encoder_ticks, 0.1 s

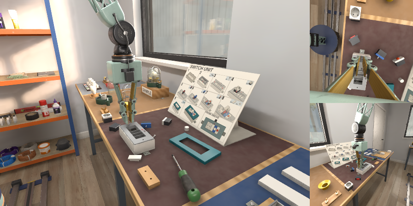R joints 3 29 123 0 28 87, 645 -35 82, 0 0 -100, 100 -1 0, 13. Torso joints 92. Base. Camera 412 -710 390, 45 83 -33, 87 -48 -3
2086,2380,3447,2051,2365,3037,13,92,0,0,2048

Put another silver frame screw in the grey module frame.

2087,2375,3441,2051,2376,3049,13,92,0,0,2048
